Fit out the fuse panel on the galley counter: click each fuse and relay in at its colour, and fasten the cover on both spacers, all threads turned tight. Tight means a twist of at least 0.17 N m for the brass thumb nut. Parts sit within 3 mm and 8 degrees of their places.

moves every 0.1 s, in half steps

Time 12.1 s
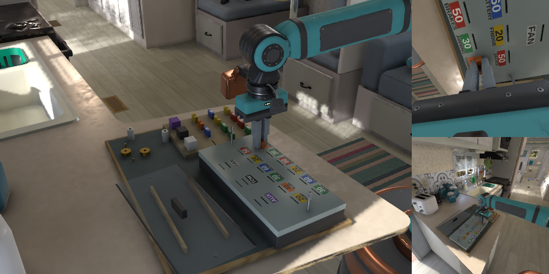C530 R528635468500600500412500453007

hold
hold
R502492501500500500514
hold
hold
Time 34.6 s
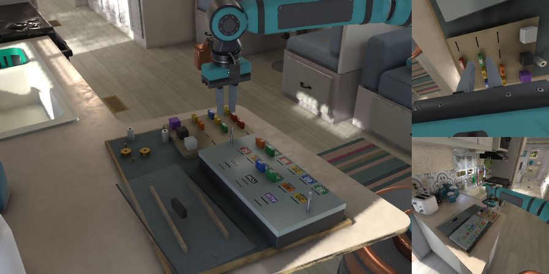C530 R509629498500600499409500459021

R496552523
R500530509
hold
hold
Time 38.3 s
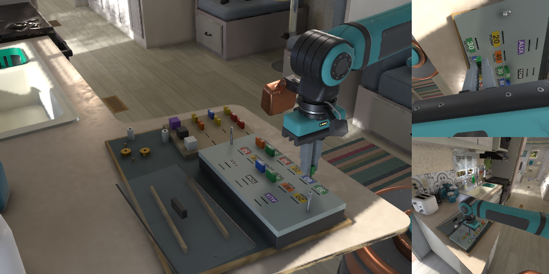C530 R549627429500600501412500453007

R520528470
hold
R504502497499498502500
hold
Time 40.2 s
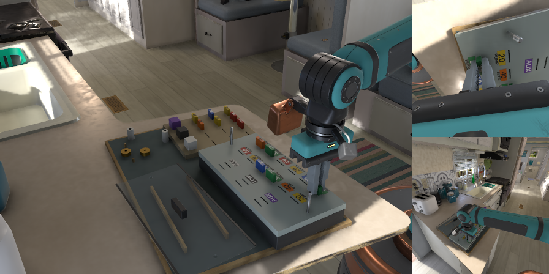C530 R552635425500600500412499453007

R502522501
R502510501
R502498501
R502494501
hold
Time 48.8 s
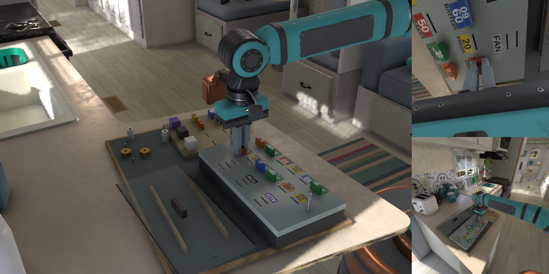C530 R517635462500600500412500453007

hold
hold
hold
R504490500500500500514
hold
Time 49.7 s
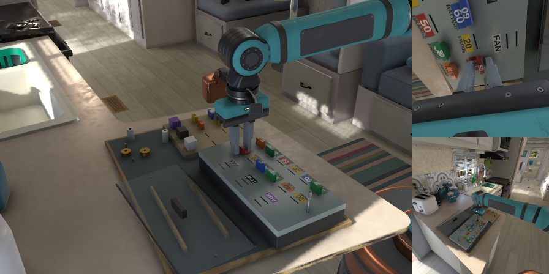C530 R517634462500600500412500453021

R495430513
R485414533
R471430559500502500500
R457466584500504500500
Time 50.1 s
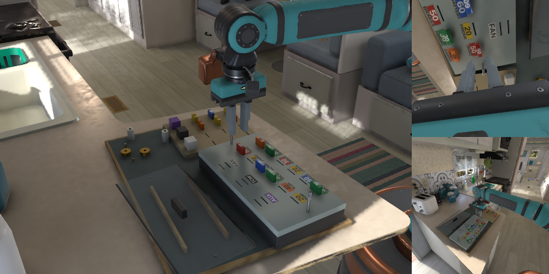C530 R514622466500600500412500453021

R450504598500506500500
R447526605500506500500
R448536606500506500500
R447542605
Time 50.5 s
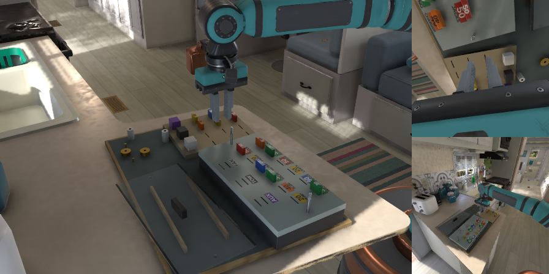C530 R505625483500600500410500456021

R449542604502504501500
R448544602502504501500
R454542591502506501500
R464538572
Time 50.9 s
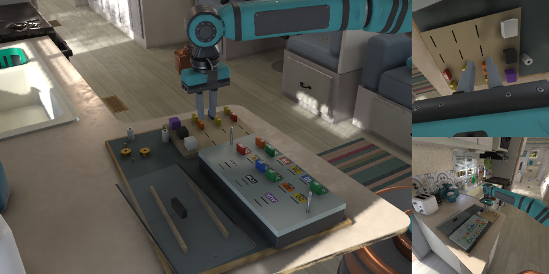C530 R497631498501600500409500458021

R478528547
hold
hold
R501498503
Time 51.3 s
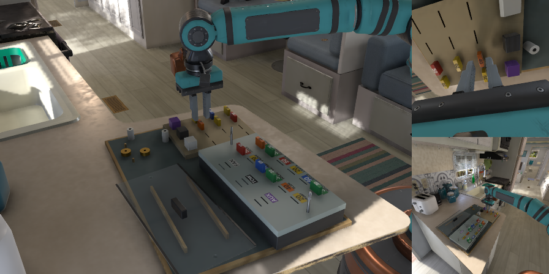C530 R493636506500600500409500459021

hold
hold
R503514499
R503530499
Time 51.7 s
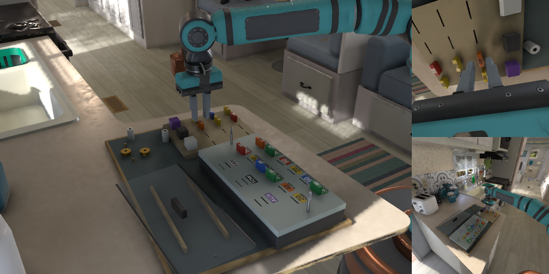C530 R493638506500600500409500459021

R503536499
R502532501
hold
R502506501
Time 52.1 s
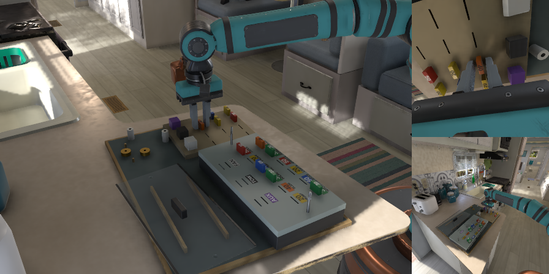C530 R493643506500600500409500459021

hold
R503498499500500500479
hold
hold
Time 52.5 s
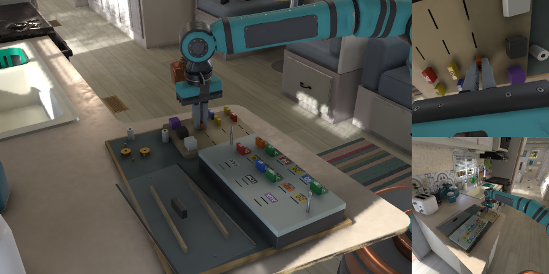C530 R493643506500600500409500459008

hold
R504492502
R504468502
R504436500
R505400494
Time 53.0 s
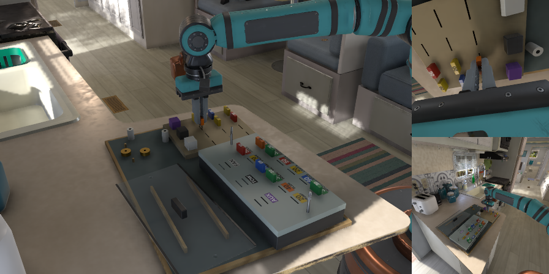C530 R493637506500600500409500459007

R513382482
R526388457
R543408429500498500500
R557440403
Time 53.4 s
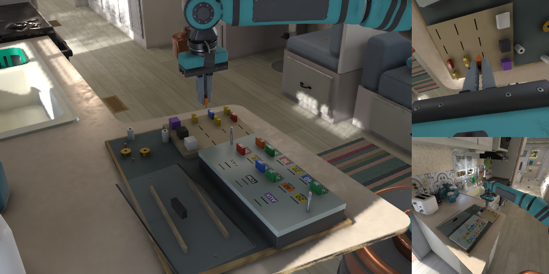C530 R497620498500600500409500459007

R563468388500496500500
R567486381
R568494380497496501500
R567498379498496499500
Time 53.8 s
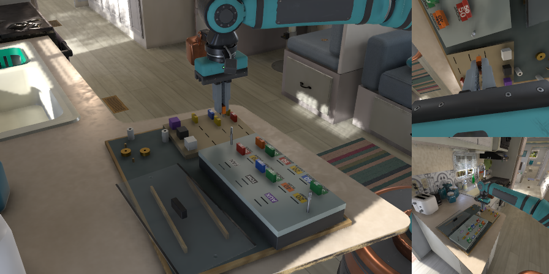C530 R508618478500600501410500457007

R568496379
R569498380498496499500
R567496379
R570496380499496502500
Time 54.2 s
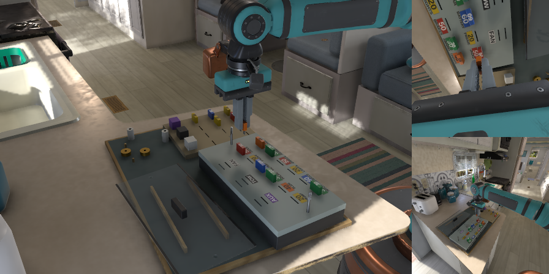C530 R519618458500600500411500455007

R569496380500496500500
R570500378
R567506382498496499500
R561526390
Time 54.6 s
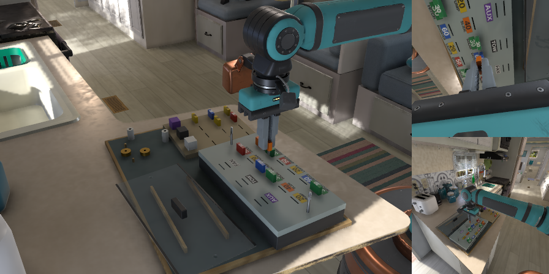C530 R530619438500600501412500453007

R553550406
R537564434
R524564463
R512544486
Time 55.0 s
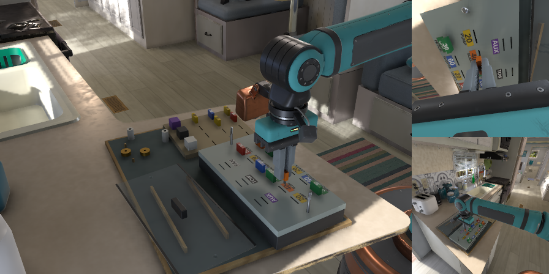C530 R535629427500600500412500453007

hold
hold
R502498501
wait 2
R502500501
R502504501
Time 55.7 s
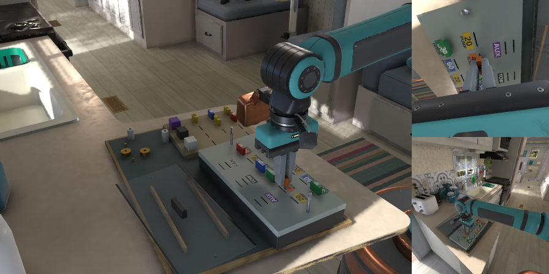C530 R535631427500600500412500453007

R502508501
R502512501
R502518501
R502522501
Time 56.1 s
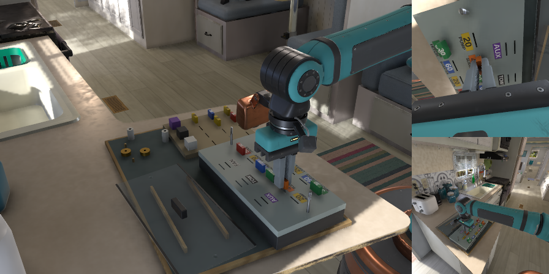C530 R535633427500600500412500453007

R502528501
R502530501
R502530501
R502520501
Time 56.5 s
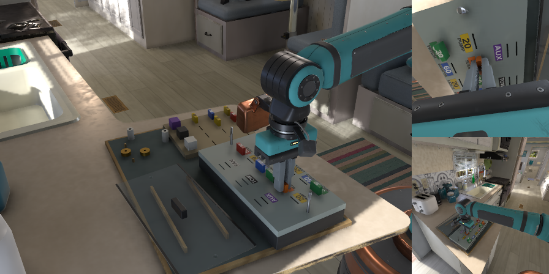C530 R535635427499600499412499453007

R502508501
R502496501
R502494501
hold
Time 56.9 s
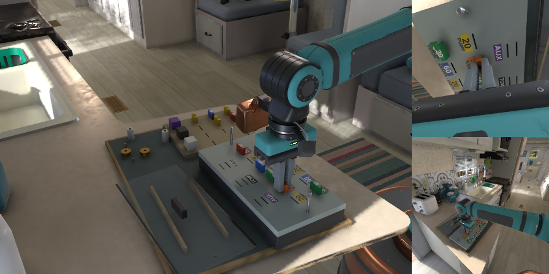C530 R535635427500600500412500453007

hold
hold
R502494501500500500514
hold
hold
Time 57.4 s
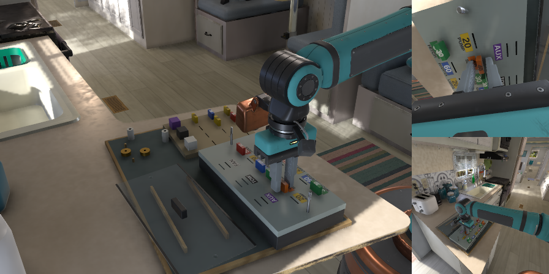C530 R535634427500600500412500453021

hold
R502480501
R503450504
R496422520
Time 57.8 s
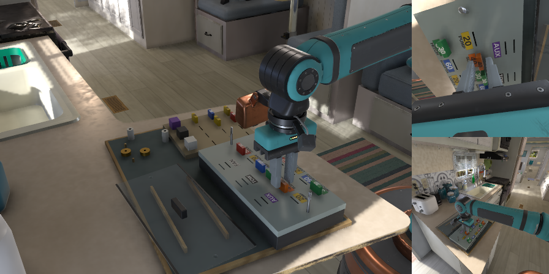C530 R535630428500600500412500453021

R485410549
R473422581
R462452609500502500500
R457480624500504500500
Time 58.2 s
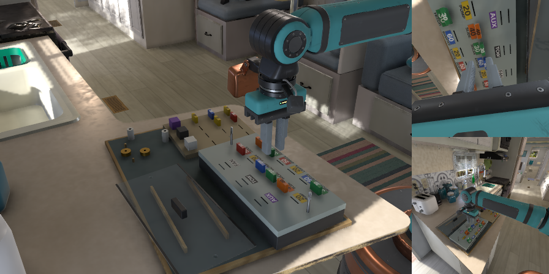C530 R530619441501600500412500453021

R453498631
R454506632502504501500
R455508632502504501500
R453510631
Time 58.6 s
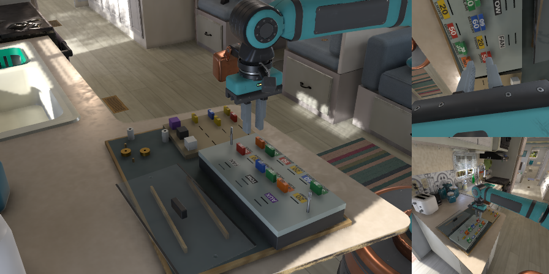C530 R522620463501600500411500455021

R453510633502504501500
R452510633
R453508633502504501500
R454508631
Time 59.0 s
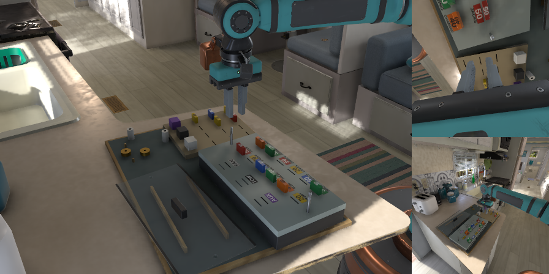C530 R514622485500600500410500457021

R455510631500504500500
R458524626
R461546616502504501500
R470564590
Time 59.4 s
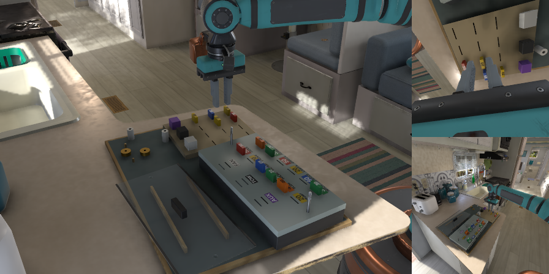C530 R507626503501600499409500458021

R481570557
R492558527
R500534511
hold
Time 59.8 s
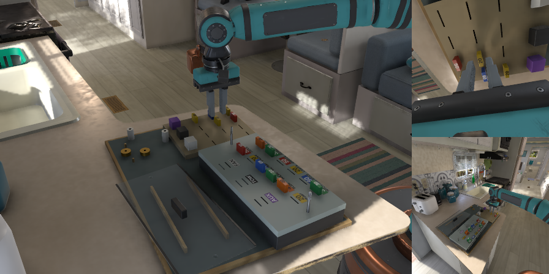C530 R504636511500600500409500459021

hold
hold
hold
R503514499
R501528498
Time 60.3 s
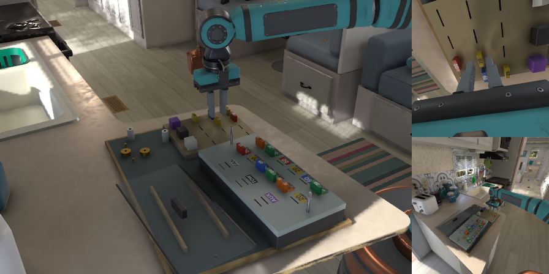C530 R504638511500600500409500459021

R501536498
R503530499
R504518500
hold
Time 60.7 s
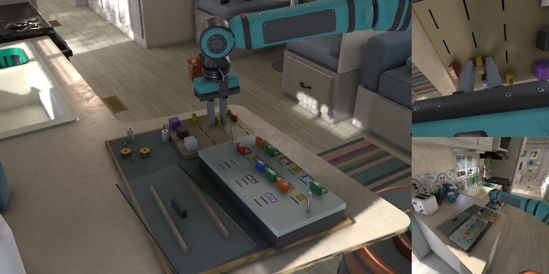C530 R504643511500600500409501459021

R502500501
R502498501499500502479
hold
hold
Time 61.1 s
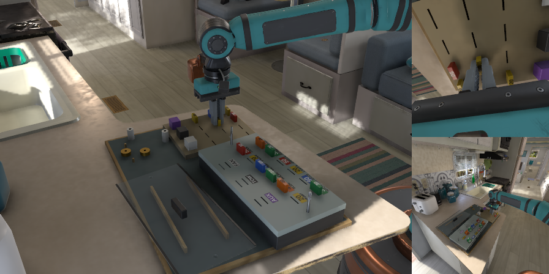C530 R504643511500600500409500459007

hold
R503492499
R503466499
R503434493
R510406474500498500500
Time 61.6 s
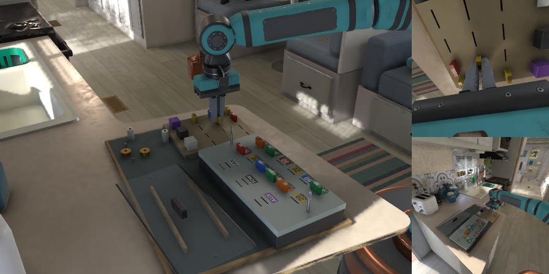C530 R504639510500600500409500459007

R518396449
R529410416
R535432393500496500500
R540452378
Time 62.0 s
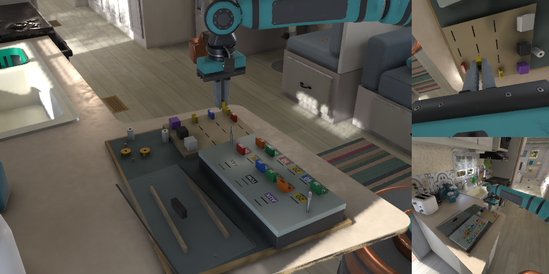C530 R507624499500600500409500458007

R541466372498494499500
R541470371
R542474370498494499500
R543476370
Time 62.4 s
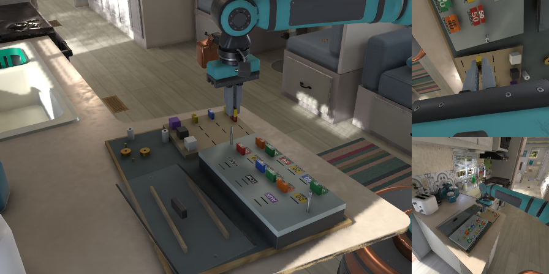C530 R514619478500600500410500456007

R542486371500494500500
R538518385
R532552402498496499500
R523572435
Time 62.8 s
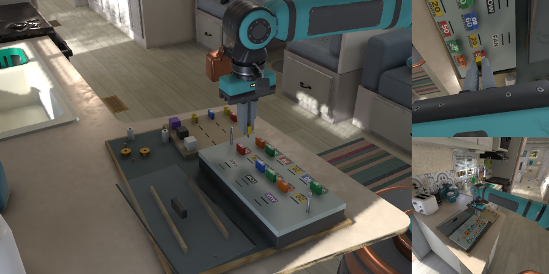C530 R520621458500600501412500453007

R513570466
R507546488
hold
hold
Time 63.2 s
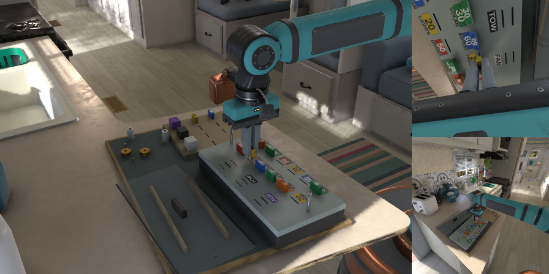C530 R521631453500600500412500453007

hold
hold
R504506502
R504514502
R504522502
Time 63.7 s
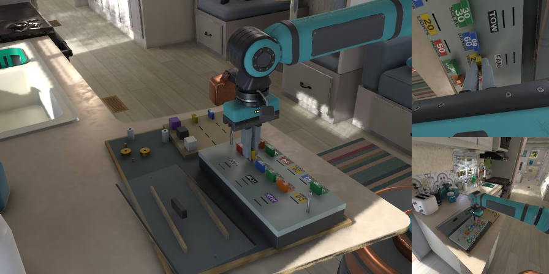C530 R521632453500600500412500453007

R503526499
R503528499
R503530499
R503530499
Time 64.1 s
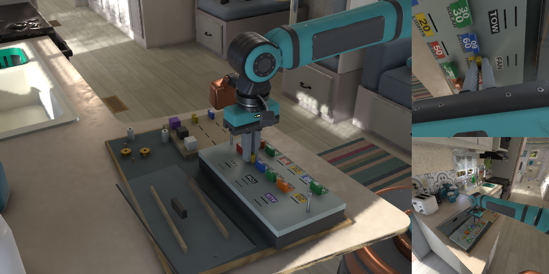C530 R521635453500600499412499453007

R502522501
R502508501
R502496501
R502492501
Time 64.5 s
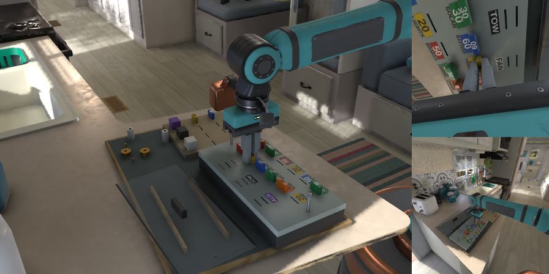C530 R521635453500600500412500453007

hold
hold
hold
R504492502499500502514
hold
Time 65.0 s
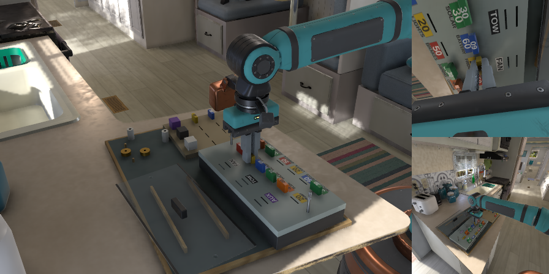C530 R521635453500600500412500453017

hold
R503496499
R503482499
R503456499
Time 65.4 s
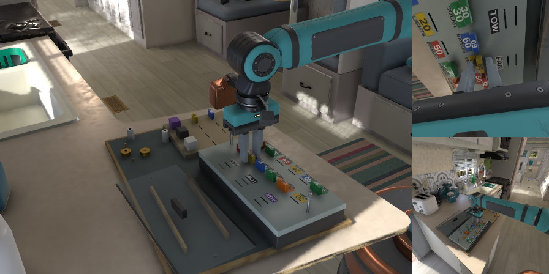C530 R521633453500600500412500453021

R502426513
R498406533
R495418563500502500500
R493454594500504500500
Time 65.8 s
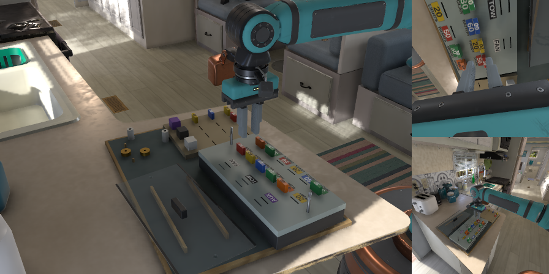C530 R520620460500600500412500453021

R493496614
R492522622500504500500
R492536624502504501500
R490540625502504501500
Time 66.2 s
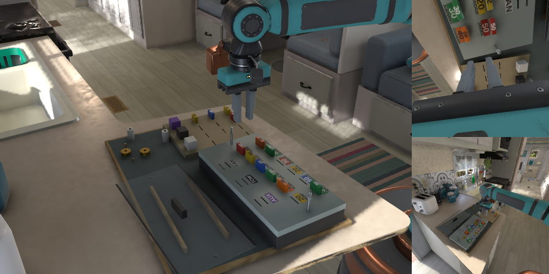C530 R519624480500600499411500455021

R491542625502504501500
R491540625500504500500
R492540625502504501500
R492540623502504501500
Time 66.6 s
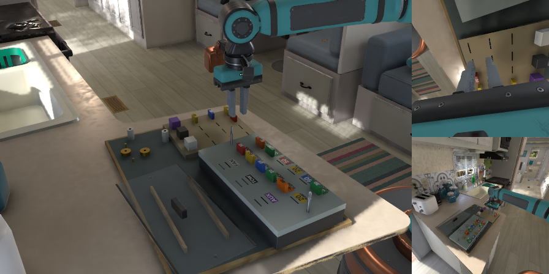C530 R517631501500600499410500457021

R492536609502504501500
R495532590
R497522563
R500510533502502501500
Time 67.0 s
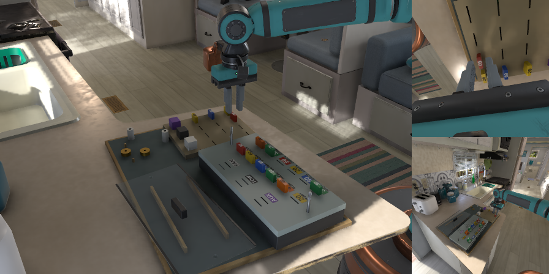C530 R515636514500600499409500459021

hold
hold
R502498501
hold
hold
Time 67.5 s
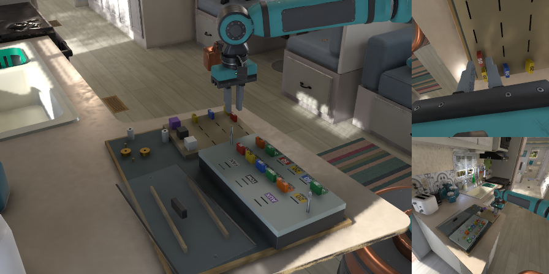C530 R515637516500600500409500459021

hold
R503514499
R503528499
R503536499
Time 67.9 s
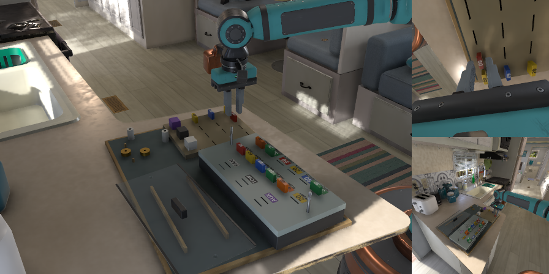C530 R515640516500600500409500459021

R503530499
R503518499
hold
R502500501500500500500
